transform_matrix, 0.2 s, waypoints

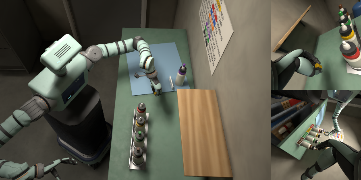R 406 -377 247, 84 9 -53, -10 99 0, 81, tips 13 -10 103, 18 89 104, 3 90 105. L 524 243 220, 0 0 -100, -96 29 0, 7, tips 13 -31 105, 20 -52 105, 5 -50 105. Base. Camera 791 -420 1306, -29 47 -83, 85 53 0
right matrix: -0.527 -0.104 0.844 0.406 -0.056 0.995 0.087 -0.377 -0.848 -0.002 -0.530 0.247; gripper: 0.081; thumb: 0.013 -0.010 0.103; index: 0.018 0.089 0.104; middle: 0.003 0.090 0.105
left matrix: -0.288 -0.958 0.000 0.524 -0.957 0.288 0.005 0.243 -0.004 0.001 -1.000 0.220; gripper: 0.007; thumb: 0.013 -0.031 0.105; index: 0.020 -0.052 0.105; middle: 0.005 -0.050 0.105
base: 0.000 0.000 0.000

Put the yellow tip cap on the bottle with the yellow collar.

right matrix: -0.516 -0.106 0.850 0.406 -0.060 0.994 0.088 -0.377 -0.854 -0.005 -0.520 0.247
left matrix: -0.284 -0.959 0.004 0.537 -0.959 0.284 -0.002 0.101 0.001 -0.005 -1.000 0.246; gripper: 0.000; thumb: 0.014 -0.046 0.099; index: 0.019 -0.044 0.103; middle: 0.005 -0.044 0.102
base: 0.000 0.000 -0.001
